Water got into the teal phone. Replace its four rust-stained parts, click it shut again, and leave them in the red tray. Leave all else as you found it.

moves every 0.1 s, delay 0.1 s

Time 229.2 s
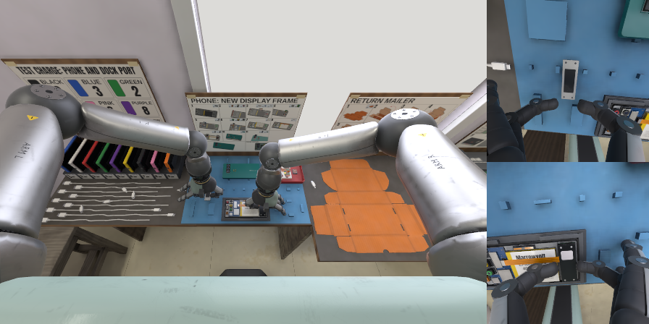C554 R517678321500600499600500500027t500476628i523586641m500521629r477585641e581569317 L461675332495600500600505501026t500523629i523398629m500479631r477397629e409556316 E500554

Rt500500501i500512492m500501501r500510494
Ri500513491r500511493
Ri500510492r500509493
Ri500506495r500508494
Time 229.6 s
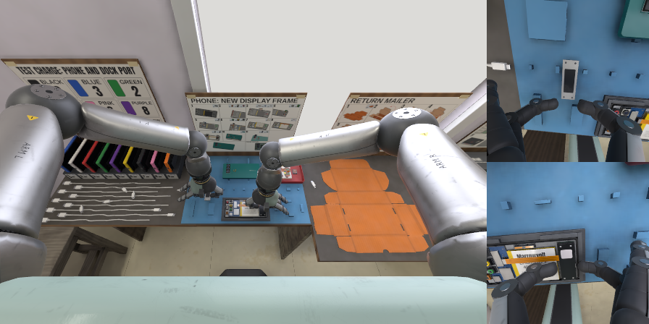C554 R517677321500600499600500500028t500476628i523598633m500522630r477595635e581569317 L461675332495600500600505501026t500523629i523398629m500479631r477397629e409556316 E500554

Ri500504497
Rr500505497
R501495499i500501499
R503489500
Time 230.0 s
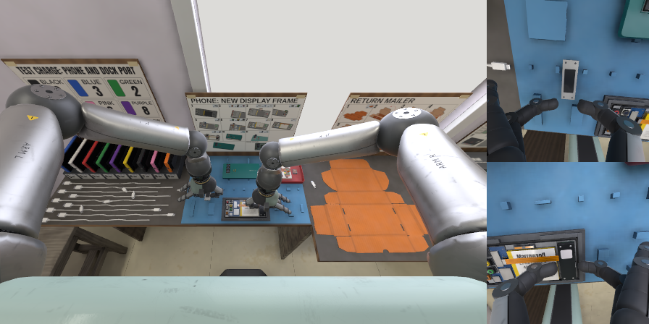C554 R517677321500600499600500500028t500476629i523602630m500522630r477602629e581568317 L461675332495600500600505501026t500523629i523398629m500479631r477397629e409556316 E500554

R511485504i500501499
R522484508i500503497
R523488507
R512494503i500503497
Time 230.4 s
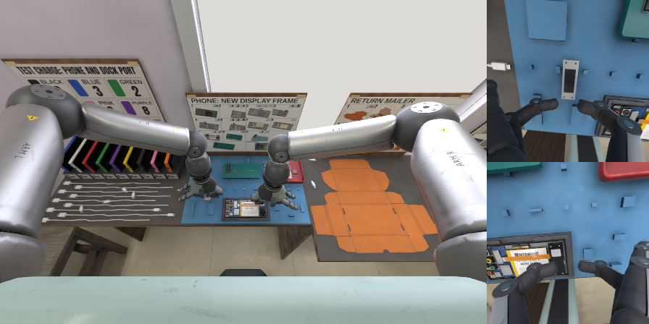C554 R525671324500600500600500500028t500476629i523601631m500522630r477602629e589564316 L461675332495600500600505501026t500523629i523398629m500479631r477397629e409556316 E500554

Ri500503497
hold
hold
Rt500498503m500502503
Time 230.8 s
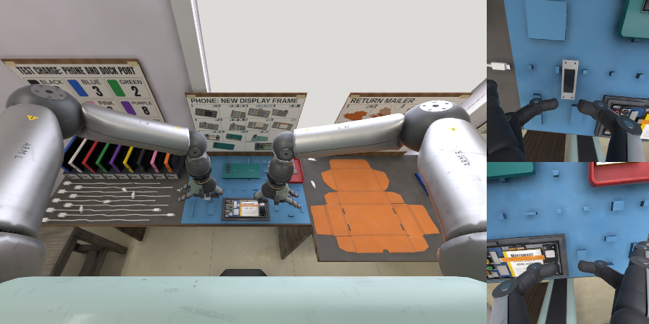C554 R525671324500600499600500500028t500476629i523600631m500522630r477602629e589563315 L461675332495600500600505501026t500523629i523398629m500479631r477397629e409556316 E500554

Rt500488512m500513511
Rt500471517m500532517
Rt500459515m500540514
Rt500462507m500535506
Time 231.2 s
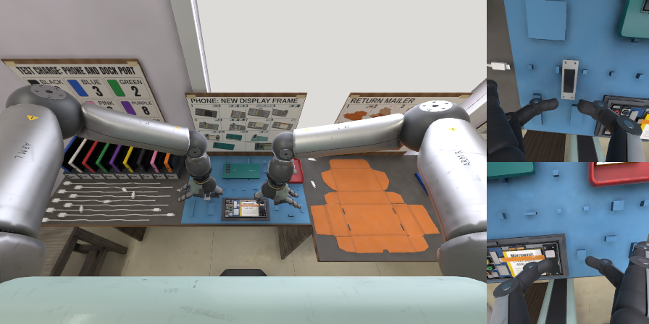C554 R525671324500600499600500500078t500453645i523600631m500549647r477602629e589563316 L460675332495600500600505501026t500523629i523398629m500479631r477397629e409556316 E500554

Rt500472500m500525499
Rt500484497m500513498
hold
Rt500497499
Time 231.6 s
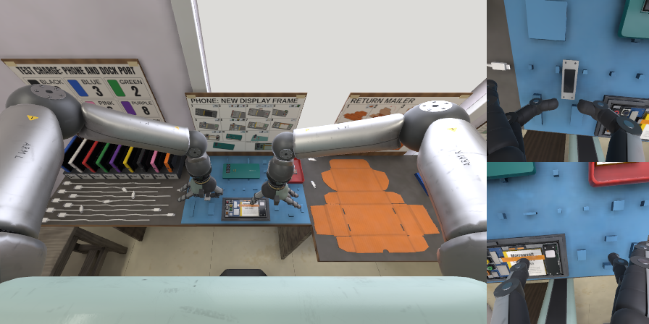C554 R525671324500600499600500500126t500426645i523600631m500573647r477602629e589563316 L461675332495600500600505501026t500523629i523398629m500479631r477397629e409556316 E500554

R501499500t500501500i500502498m500499500
R502494500500502500500t500504500m500495500 L500503500
R503488501500506500500t500508500m500492500 L499508502
R507488503500514500500t500510500m500490500 L499510503
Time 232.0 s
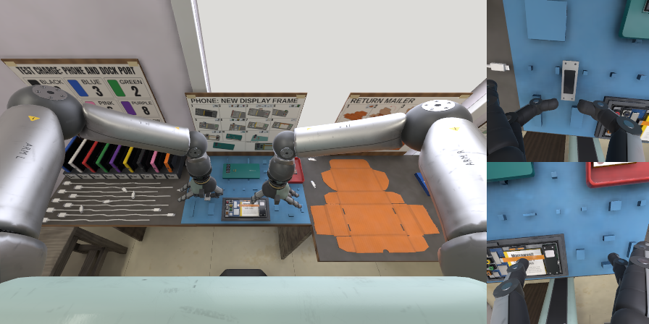C554 R526668325500600499600500496122t500429645i523600632m500569647r477602629e590562315 L460677332495600500600505501026t500523629i523398629m500479631r477397629e410557316 E500554

R513491505500523500500t500511500m500489500 L500509503
R516494506500528500500t500509500m500489500 L500507501500499500500
R515495506500529500500t500507500m500489500e512498495 L500505501e500509499
R510497503500519500500t500506500m500489500 L500502500e499507499
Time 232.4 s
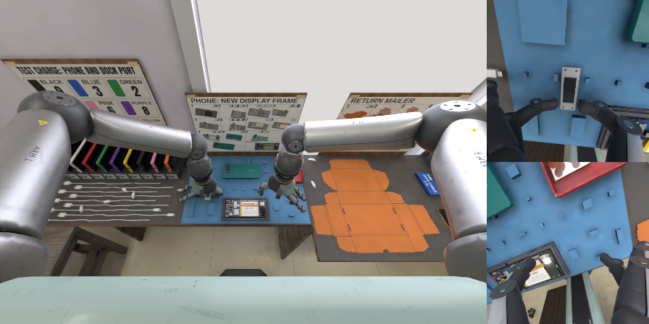C554 R532665328499600499591500458098t500440646i523600632m500556647r477602629e596561313 L460680333495600500600505502026t500523629i523398629m500479631r477397629e410560316 E500554

Rt500506499m500488500 Le501503500
R500499499500501499500t500507499m500488500
R500500499t500507499m500495500
Rt500508500m500496500
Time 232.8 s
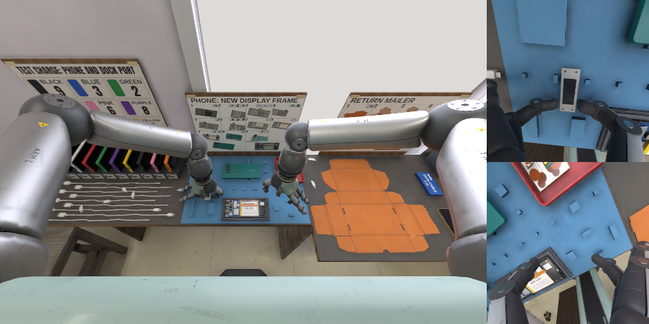C554 R533665328500600499588500452078t500447645i523600632m500543647r477602629e597561313 L460681334495600500600505502026t500523629i523398629m500479631r477397629e410561316 E500554

R502499500500503500500t500509500m500497500 Lt500498500m500502500
R507498502500513500500t500506500m500499500 Lt500495500m500505500
R513497505500524500500t500501500i500502498m500493499r500499501 Lm500505500
R516497506501529500500t500498500i500503497m500499500r500500499 Lt500496500m500505500
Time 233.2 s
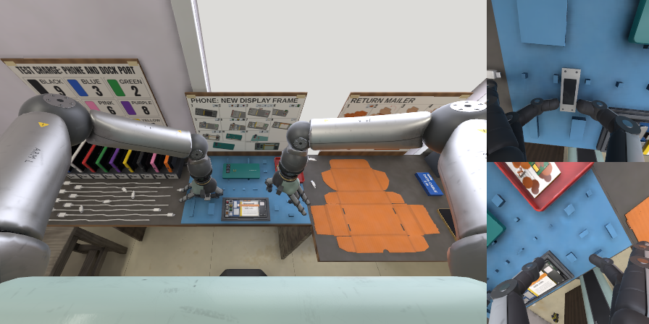C554 R536665329500600499577500437070t500454645i523600632m500541647r477602629e599561311 L460681333495600500600505502020t500520629i523398629m500482631r477397629e410561316 E500554

R516497507501529500500t500501500 Lt500497500m500505500
R516497507500529500500t500504500r500501499 Lt500500499m500503499r500501501
R515496507500529500500 Lt500499498i500504504m500506497r500503503
R515496506500529500500t500501500m500498500 Li500506505r500506505
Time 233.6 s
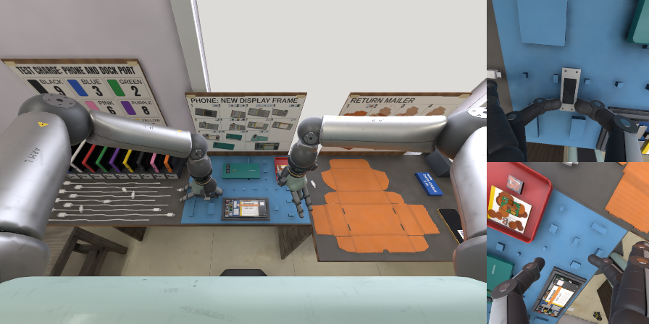C554 R543663333500600500542500409067t500455645i523599632m500540647r477603628e605562308 L460680334495600500600505502017t500519629i523398630m500484631r477398629e410560316 E500554

R514497505500526500500t500504500i500502498m500492499r500496503 Lt500497498m500506497r500507506
R509498503500516500500t500500499i500504497m500500499r500499501 Li500506505r500506505
Rt500502500i500503498m500503500 Lt500497499i500506505m500505498r500506504
Ri500504496 Li500507505r500503503
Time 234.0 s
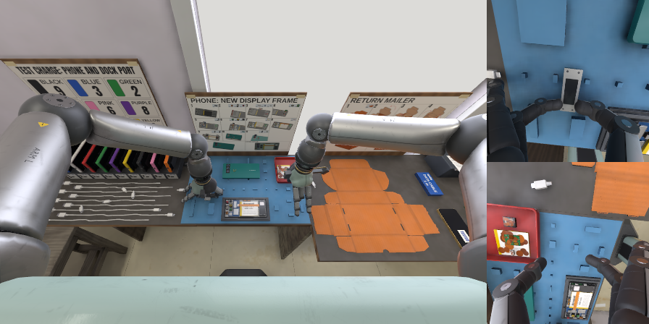C554 R547663335500600500518500402064t500457645i523601631m500538646r477602630e607563306 L460680334495600500600505502016t500519628i523405635m500485630r477405636e410560316 E500554

Ri500502498r500501499 Li500503502r500502502
R500499500500502500500i500502498m500501500 L499498499r500504503
R506498502500511500500 L499492499i500501500r500503502
R510497504500518500500i500504497 L502485498i500503501r500501500
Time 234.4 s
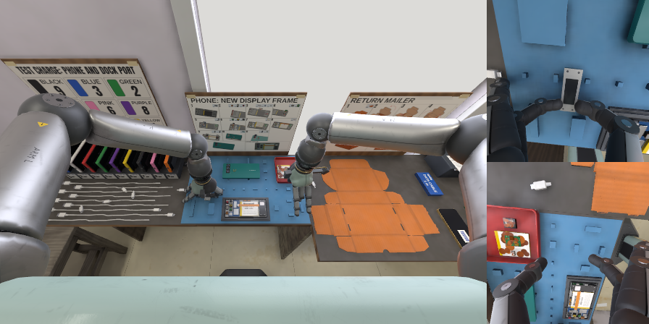C554 R548663335500600500511500401065t500458645i523600631m500541647r477603629e608563305 L460679333495600500600505502016t500519628i523409638m500485630r477411640e410560316 E500554

R507498502500513500500 L511482493
Ri500502498 L520483487500500499500i500505503
L530490482500501498500
L537496477
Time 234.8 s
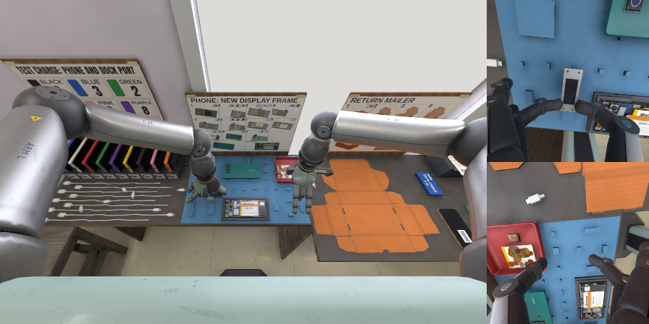C554 R550662336500600500500500400065t500458645i523603629m500541646r477603629e609563304 L468673329497600500600503501016t500519628i523414641m500485630r477412641e412557317 E500554

L540499475500500499500
R500499499 L539500477500500498500
L535501478
L527502482500500499500
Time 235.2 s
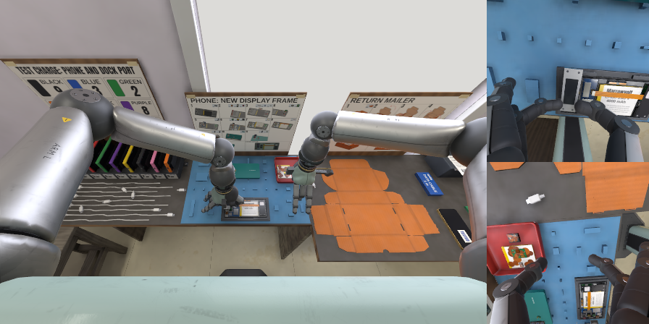C554 R549662336500600500500500400065t500458645i523603629m500541646r477603629e609563304 L485673319498600500600502501016t500519628i523415642m500485630r477412641e424561320 E500554

L518505489
L509508494500500499500
hold
hold
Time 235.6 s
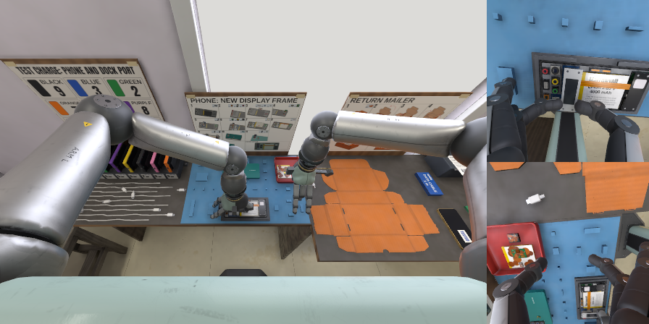C554 R549662336500600500500500400065t500458645i523603629m500541646r477603629e609563304 L490676316499600500600501501016t500519628i523415642m500485630r477412641e429564320 E500554

L499500499
hold
hold
hold
L498502499500498500500
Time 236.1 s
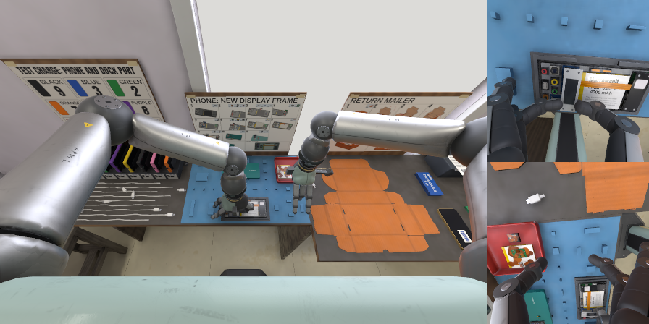C554 R549662336500600500500500400065t500458645i523603629m500541646r477603629e609563304 L490676316499600500600501501016t500519628i523415642m500485630r477412641e429564320 E500554

L498504499500496500500
L498504499
L499503500
L499503500
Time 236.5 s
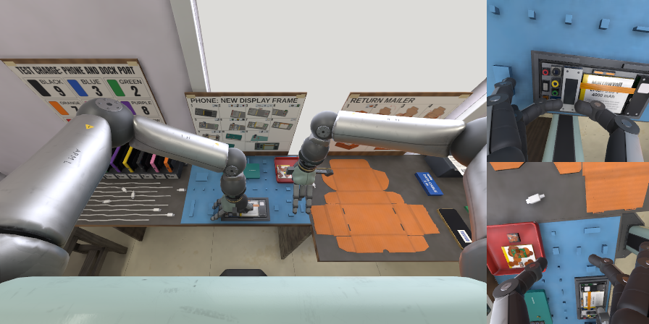C554 R549662336500600500500500400065t500458645i523603629m500541646r477603629e609563304 L490678316499600499600501504016t500519628i523415642m500485630r477412641e429565320 E500554

L499504499
L499506499
L499507499500499499500
L498507499
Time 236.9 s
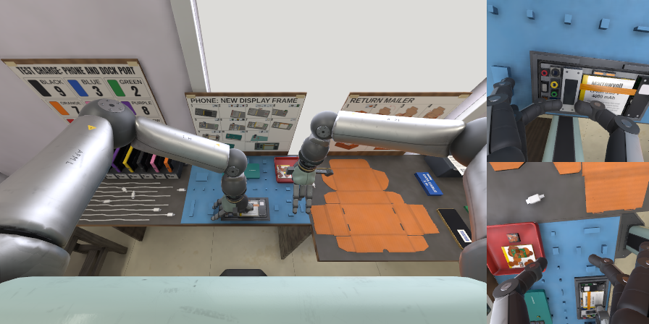C554 R549662336500600500500500400065t500458645i523603629m500541646r477603629e609563305 L490678317499600500600501505016t500518628i523414641m500484629r477412641e430566320 E500554

hold
hold
L498508499
L498509499
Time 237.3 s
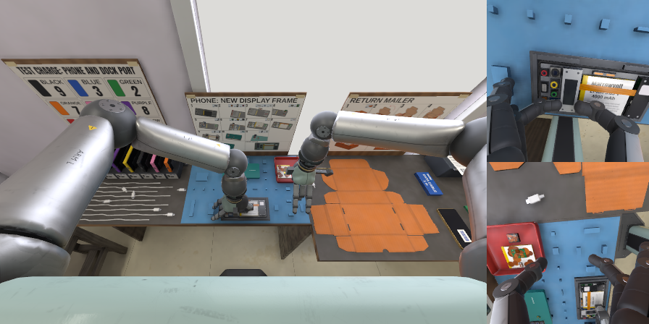C554 R549662337500600500500500400065t500458645i523603629m500541646r477603629e609563305 L490678317499600501600501505017t500518627i523414641m500484629r477412641e430566320 E500554

hold
hold
hold
L497510499
L497511499499500498500
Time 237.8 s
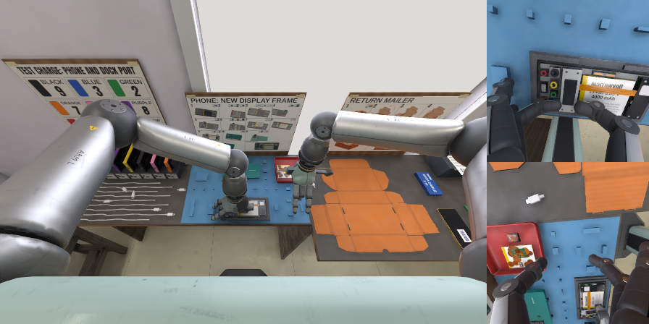C554 R549662337500600500500500400065t500458645i523603629m500541646r477603629e609563305 L490678317498600501600502505017t500518627i523414641m500484629r477412641e430566320 E500554

L497511499
hold
hold
L497507499
L497503499
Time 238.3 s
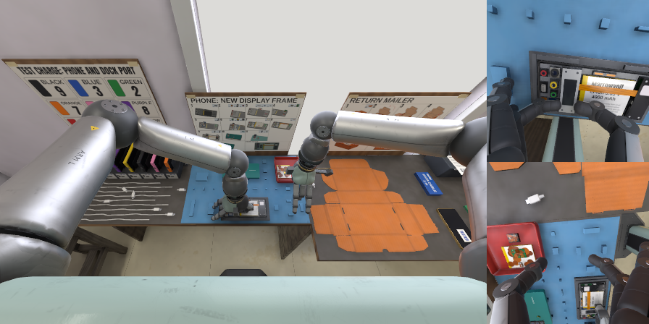C554 R549662337500600500500500400065t500458645i523603629m500541646r477603629e609563305 L490679317498600501600502505017t500518627i523414641m500483628r477412641e430566321 E500554

L497502499
L498501499
L498501499
hold
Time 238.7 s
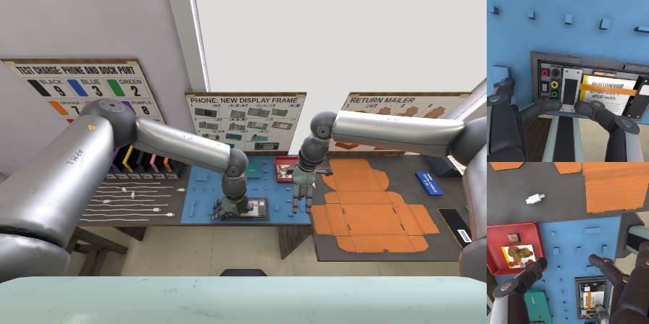C554 R549662336500600500500500400065t500458645i523603629m500541646r477603629e609563305 L490678316498600500600502505016t500518628i523415641m500485630r477412641e429566320 E500554

hold
L499501499t500499499m500503499r500497498
Lt500500499m500501500r500499500
Lt500501500m500499500
L500501499
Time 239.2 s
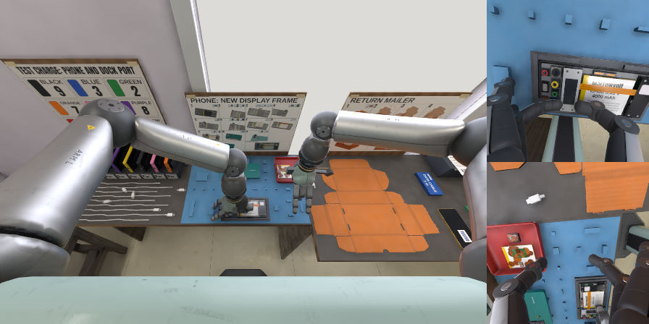C554 R549662336500600500500500400065t500458645i523603629m500541646r477603629e609563305 L490678316499600500600501505016t500518628i523415641m500485630r477412641e429566320 E500554

Lt500502500m500498500
L501500499t500503500i500499499m500497500
Lt500505500m500494500
L500499499t500504500m500494500r500499500
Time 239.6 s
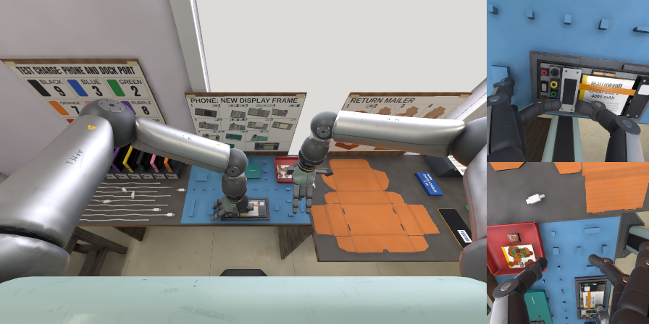C554 R549662336500600500500500400065t500458645i523603629m500541646r477603629e609563304 L491678316499600500600501505020t500520628i523413641m500483630r477412641e430566320 E500554

L499498499m500494500
L498497499i500501501
L499497499m500499500
Li500496498m500501500r500496497
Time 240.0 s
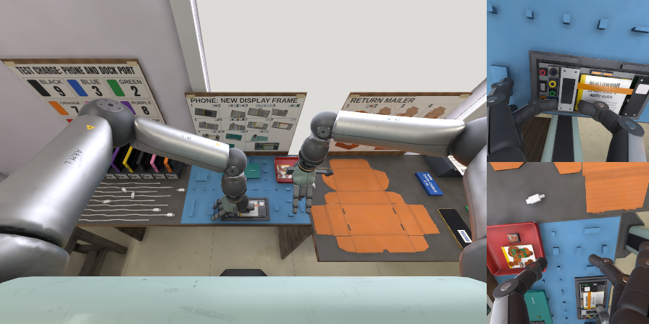C554 R549662336500600500500500400065t500458645i523603629m500541646r477603629e609563304 L491677316500600500600500505029t500523628i523413640m500477630r477413641e429565320 E500554

Li500490494r500494496
Lt500500501i500488492r500489492
R498499500 L499498500i500489492m500501501r500491493
R491500503 L497492499m500500501
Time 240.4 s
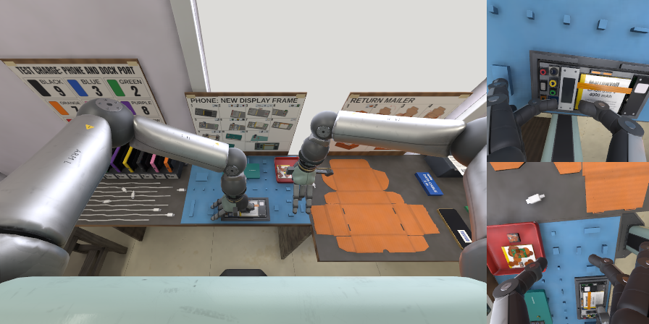C554 R549662336500600500500500400065t500458645i523603629m500541646r477603629e609563305 L491677316500600500600500505028t500524628i523403634m500478630r477406637e429565320 E500554

R483501508e483500512 L492486499i500496496r500495495
R473502513e473500518 L480485500r500494495
R466502517 L468487500i500497497r500494495
R458503521 L458487500e463484493
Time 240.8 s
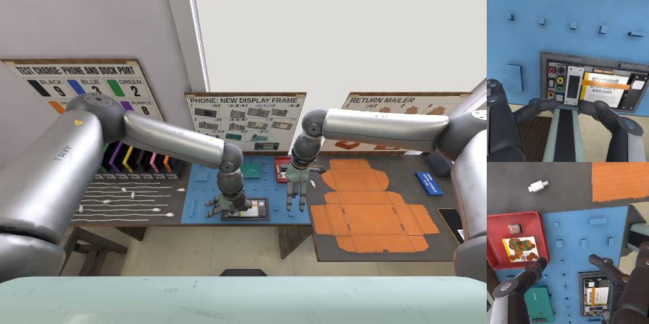C554 R540663341500600499500499400065t500458645i523603629m500541646r477603629e598563311 L485671317500600500600500505028t500524629i523401633m500478631r477400631e420560319 E500554

R455503523 L454486501i500496496
R453503524 L452486501i500496496
R454504523 L451487500
R455504523 L452486500500500501500
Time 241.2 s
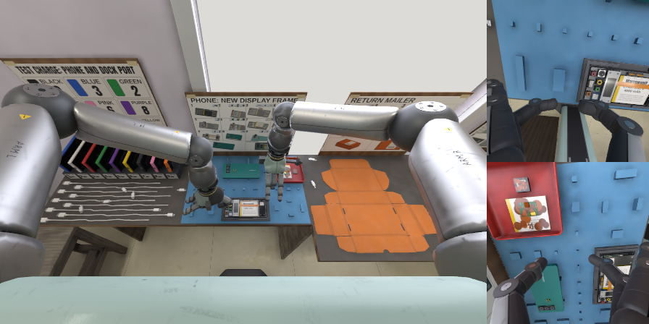C554 R521665351500600499500499400065t500458645i523603629m500541646r477603629e578565319 L465666317500600500600500505028t500524629i523401632m500478631r477397629e401553312 E500554

R455504523 L451486500
R459503521 L452486500
R464502519 L454486500e463486471
R473501514 L458488500
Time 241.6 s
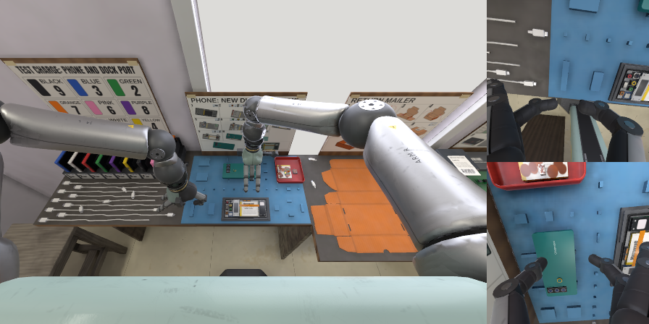C554 R502667361500600499500499400065t500458645i523603629m500541646r477603629e554567321 L444660317500600500600500505028t500524629i523401632m500478631r477397629e383547299 E500554

R483500509 L465489501e472496473
R493500505 L473491500e478504477
R499500501 L482494500e487504485
L492497500e495502494
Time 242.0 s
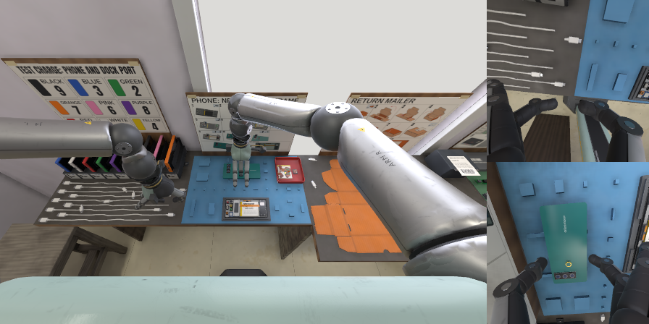C554 R496668365500600499500499400065t500458645i523603629m500541646r477603629e547568320 L430656318500600500600500505028t500524629i523401632m500478631r477397629e373547289 E500554

L498498500
hold
hold
hold
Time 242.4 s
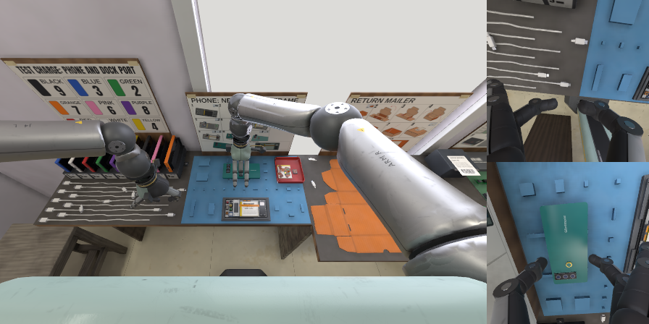C554 R496668365500600499500499400065t500458645i523603629m500541646r477603629e546568320 L428656318500600500600500505028t500524629i523401632m500478631r477397629e372547288 E500554

hold
hold
R502499499 L502499499
R503499499
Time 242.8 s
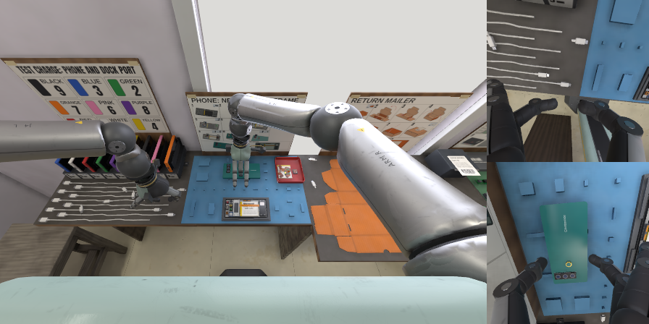C554 R496668365500600499500499400065t500458645i523603629m500541646r477603629e547568320 L428656318500600500600500505028t500524629i523401632m500478631r477397629e372547289 E500554

hold
hold
hold
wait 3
R502504498
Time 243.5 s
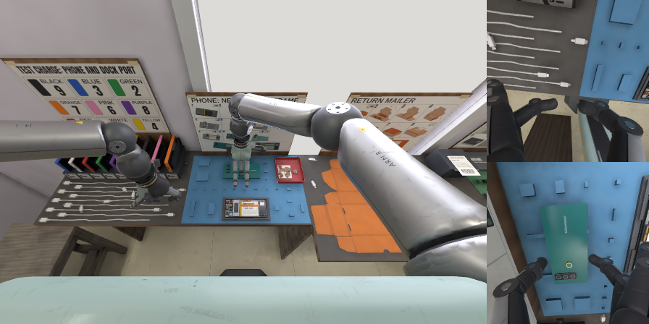C554 R496668365500600499500499400065t500458645i523603629m500541646r477603629e547568320 L428656318500600500600500505028t500524629i523401632m500478631r477397629e372547289 E500554

R502509498
R501512498
R501511499
R502508499
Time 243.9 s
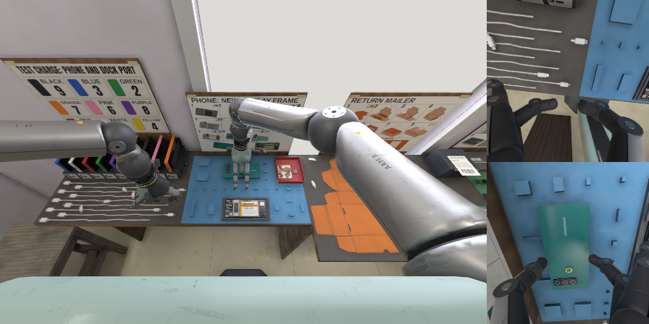C554 R496673365500600499500499400065t500458645i523603629m500541646r477603629e545570319 L428656318500600500600500505028t500524629i523401632m500478631r477397629e372547289 E500554

R502506498
R501503498
hold
L501499499
